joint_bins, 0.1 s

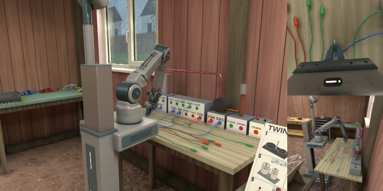R joints -2 51 24 109 40 13 -105, 524 283 24, 7 49 -87, 99 -14 0, 12. Torso joints 569. Base. Camera -765 -890 522, 71 67 -19, 68 -73 -2

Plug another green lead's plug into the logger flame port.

131 123 130 133 134 123 132 18 129 128 128 128
